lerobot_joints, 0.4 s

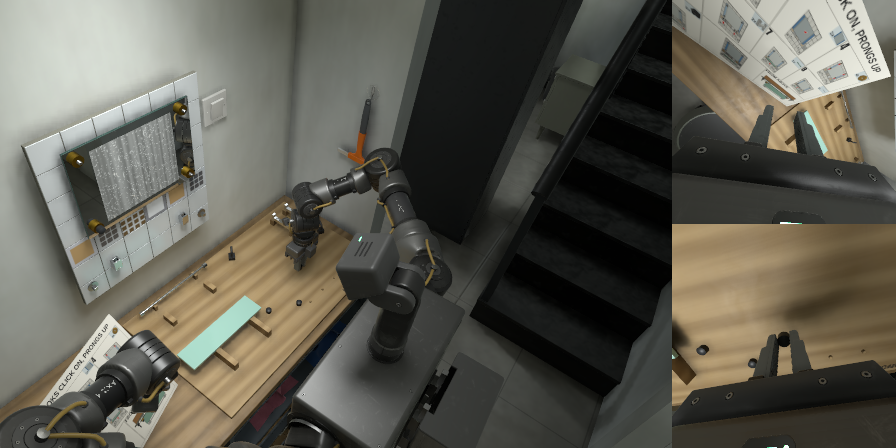R joints 98 51 -122 103 -63 -1 -37, 488 -394 78, 1 0 -100, -5 -100 0, 17. L joints 129 39 -125 139 -58 -12 -132, 467 238 266, 41 -11 -91, 61 -70 36, 30. Torso joints 762. Base. Camera -57 506 1315, 31 -64 -70, -84 -54 12
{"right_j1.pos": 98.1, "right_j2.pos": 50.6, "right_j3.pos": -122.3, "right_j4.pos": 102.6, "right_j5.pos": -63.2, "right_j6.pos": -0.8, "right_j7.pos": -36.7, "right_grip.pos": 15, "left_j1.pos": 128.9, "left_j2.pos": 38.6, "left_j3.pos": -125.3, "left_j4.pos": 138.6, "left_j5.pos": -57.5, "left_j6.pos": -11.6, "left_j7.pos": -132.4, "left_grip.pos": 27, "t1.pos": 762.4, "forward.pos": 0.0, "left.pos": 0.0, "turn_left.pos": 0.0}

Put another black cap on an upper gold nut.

{"right_j1.pos": 108.6, "right_j2.pos": 52.2, "right_j3.pos": -117.3, "right_j4.pos": 114.4, "right_j5.pos": -68.9, "right_j6.pos": -5.7, "right_j7.pos": -26.8, "right_grip.pos": 8, "left_j1.pos": 129.0, "left_j2.pos": 38.7, "left_j3.pos": -125.3, "left_j4.pos": 138.6, "left_j5.pos": -57.5, "left_j6.pos": -11.4, "left_j7.pos": -132.4, "left_grip.pos": 27, "t1.pos": 762.2, "forward.pos": 0.0, "left.pos": 0.0, "turn_left.pos": 0.0}
